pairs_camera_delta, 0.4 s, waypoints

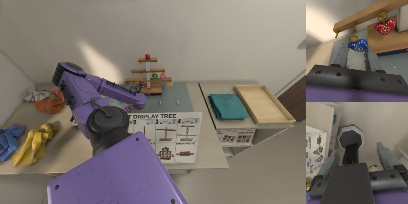R 378 233 221, 0 62 78, 54 66 -52, 94. L -139 -86 855, -30 -40 87, 80 40 46, 41. Base. Head 57 52. Camera 709, 0 -62 -78

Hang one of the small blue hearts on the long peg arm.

R: position x=+0 y=+0 z=+0 | L: position x=+3 y=-6 z=+6 rotation rx=+2.9 ry=+0.7 rz=+0.1 grip=-4 | base forward=+0 left=+0 turn_left=+0.0
